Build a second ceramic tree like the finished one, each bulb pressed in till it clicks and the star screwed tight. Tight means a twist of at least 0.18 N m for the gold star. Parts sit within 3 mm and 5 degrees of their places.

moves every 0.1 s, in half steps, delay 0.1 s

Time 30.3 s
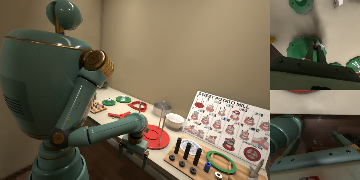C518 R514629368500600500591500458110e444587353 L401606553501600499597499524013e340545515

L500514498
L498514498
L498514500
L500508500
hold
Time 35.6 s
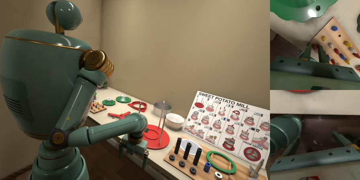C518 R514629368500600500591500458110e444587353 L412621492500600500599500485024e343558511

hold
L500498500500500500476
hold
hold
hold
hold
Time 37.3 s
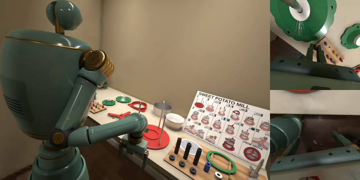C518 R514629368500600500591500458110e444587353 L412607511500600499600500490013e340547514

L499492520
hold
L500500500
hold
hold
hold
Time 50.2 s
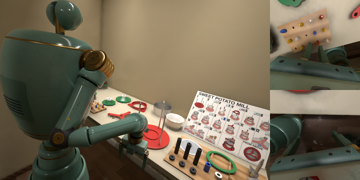C518 R514629368500600500591500458110e444587353 L430613478499600500534500406024e366560510

L505500495
hold
hold
hold
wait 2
L498520500
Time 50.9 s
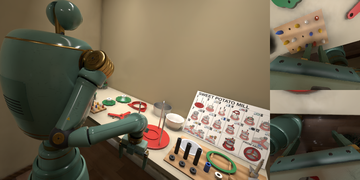C518 R514629368500600500591500458110e444587353 L432614476500600500533500406024e368561509

L498540500
L498540500
L498528500
L500514498
hold
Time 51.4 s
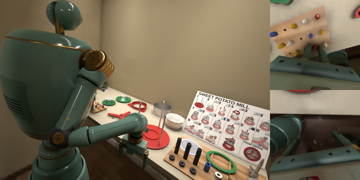C518 R514629368500600500591500458110e444587353 L431622476500600499533500406024e367566507

L500500500
L498498500500500500476
hold
L500500500
hold
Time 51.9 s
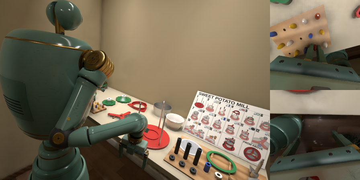C518 R514629368500600500591500458110e444587353 L431622476500600500533500406012e366566507

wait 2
L500478500
L496458503500502500500
L482444517500506500500
L466440533500508500500e465460525
L446444546500510500500e439460524
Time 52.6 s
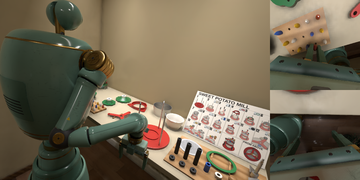C518 R514629368500600500591500458110e444587353 L430614478500600500532500405012e366561510

L431452556500510502500e418460521
L421458561500512502500e405462513
L415464562500512502500e397466502
L413474560500512502500e394470490
L411480560500514502500e394474480
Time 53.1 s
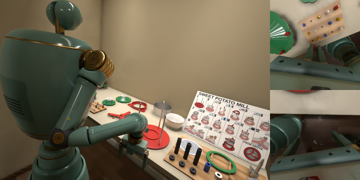C518 R514629368500600500591500458110e444587353 L413602492501600500522500402012e344551514

L414486566500516502500
L419494571500516502500
L428502578500516500500
L437510585500516500500
L452518591500516502500
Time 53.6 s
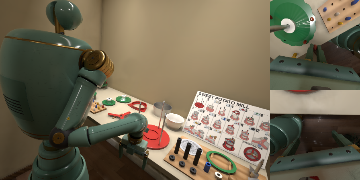C518 R514629368500600500591500458110e444587353 L391599510501600499508499400012e319545507

L467522597502514502500
L480524593502512500500
L489522584502510500500
L495516565502508500500
L498508545
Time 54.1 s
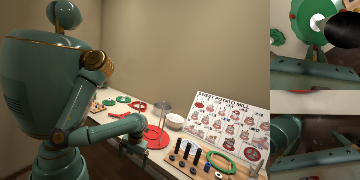C518 R514629368500600500591500458110e444587353 L382605534500600499496499400012e317546505

L501502522502502500500
L501500506
hold
hold
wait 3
L500508500
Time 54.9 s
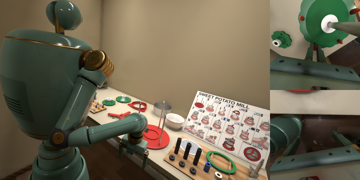C518 R514629368500600500591500458110e444587353 L382606540500600500494500400012e319547506

L500516500
L500518500
L502514500
L502514500
L500514500
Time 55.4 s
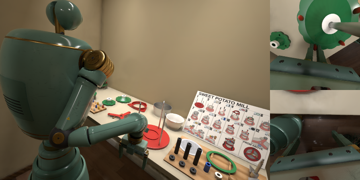C518 R514629368500600500591500458110e444587353 L382609540500600500494500400012e319548506

hold
L500504498
hold
hold
L500510500
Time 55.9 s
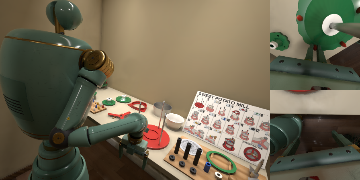C518 R514629368500600500591500458110e444587353 L382611540500600500494500400012e320549505

L500520500
L500518500
hold
hold
L498502498
L498496498500500500514
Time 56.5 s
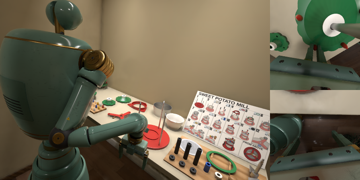C518 R514629368500600500591500458110e444587353 L382613540501600500494500400012e320550505

L498496500500500500508
L500496500
hold
hold
hold
L500478500
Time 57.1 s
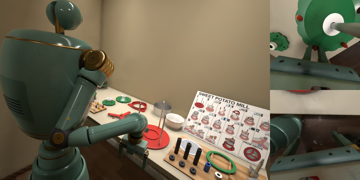C518 R514629368500600500591500458110e444587353 L382612540501600500494500400020e320550505

L500456498
L498446486500498500500
L496450470498496500500
L498460440498492500500
L504476413500488500503
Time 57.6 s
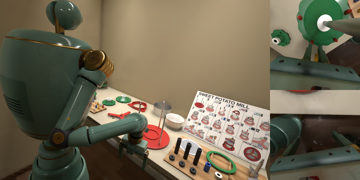C518 R514629368500600500591500458110e444587353 L382601536501600500496500400020e317545506

L519494401500484500500
L537510402498482500500
L559522411498484500500
L576526423498486500500
L587526438498488500500
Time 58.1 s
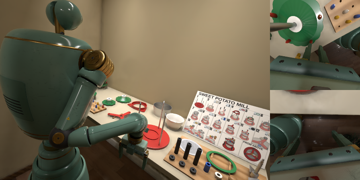C518 R514629368500600500591500458110e444587353 L391602511500600500510500401023e318546506

L594526447498488500500
L597524455500490500500e604540520
L601520458500492498500e607536512
L602518460500494498500e608528506
L602516464500494498500e609522500
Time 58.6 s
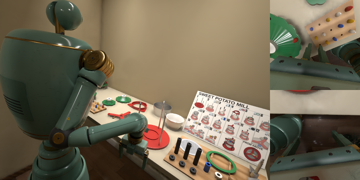C518 R514629368500600499591500458110e444587353 L417609499500600499520499402023e343555512

L602516464e608518492
L602512466500496498500e605516486
L596510467e598512479
L585508469500498498500e586510476
L564504477500498498500
